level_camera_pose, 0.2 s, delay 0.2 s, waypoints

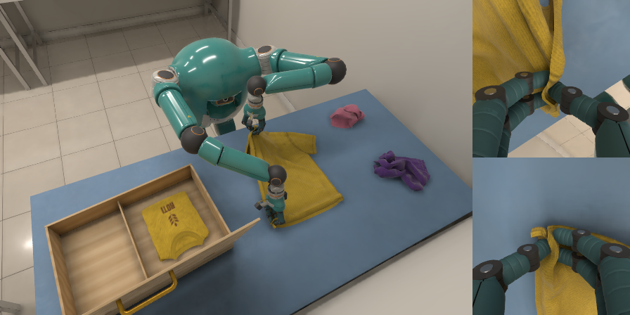R 208 1001 407, 13 94 -31, -42 33 85, 0, tips 0 -8 142, 12 9 144, -12 9 144. L 121 882 765, 5 100 -3, -93 6 36, 0, tips 0 5 142, 12 -7 145, -12 -6 144. Base. Camera 1030, 4 82 57, 100 -5 0
R552750352513594469458533585000t500500500i500500500m500500500 L530721441505600497407506536000t500500500i500500500m500500500 B500500500

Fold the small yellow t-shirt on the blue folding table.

R552750351512595470458532585000t500522487i500482491m500482491 L532718442505600497407506535000t500479487i500519491m500518491 B500501500
